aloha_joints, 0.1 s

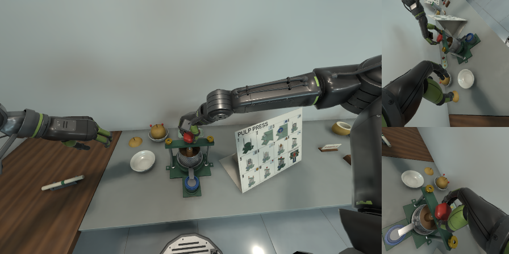R joints 116 32 -115 115 75 -46 55, 460 -28 242, 0 0 -100, 80 60 0, 43, tips 16 18 124, 24 76 125, 6 77 125, -10 42 56, -22 41 51. L joints 102 85 -86 123 108 -62 -44, 399 285 291, 33 9 -94, -26 97 0, 42, tips 16 -18 124, 24 -75 125, 7 -75 125, -10 -40 66, -22 -39 60. Torso joints 449. Base. Camera 105 -3 624, 73 -6 -68, -8 -100 0
[1.773, 1.485, -1.510, 2.147, 1.885, -1.080, -0.774, 0.44, 0.016, -0.018, 0.124, 0.024, -0.075, 0.125, 0.007, -0.075, 0.125, -0.010, -0.040, 0.066, -0.022, -0.039, 0.060, 2.022, 0.563, -2.001, 2.006, 1.306, -0.805, 0.960, 0.45, 0.016, 0.018, 0.124, 0.024, 0.076, 0.125, 0.006, 0.077, 0.125, -0.010, 0.042, 0.056, -0.022, 0.041, 0.051, 0.449, 0.000, 0.000, 0.000]

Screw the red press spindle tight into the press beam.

[1.774, 1.486, -1.508, 2.149, 1.885, -1.081, -0.773, 0.44, 0.016, -0.017, 0.124, 0.024, -0.075, 0.125, 0.006, -0.076, 0.125, -0.010, -0.040, 0.065, -0.021, -0.039, 0.060, 1.976, 0.493, -1.919, 2.043, 1.158, -1.109, 1.431, 0.30, 0.016, 0.042, 0.119, 0.023, 0.062, 0.123, 0.006, 0.062, 0.122, -0.011, 0.042, 0.056, -0.021, 0.041, 0.051, 0.449, 0.000, 0.000, 0.000]
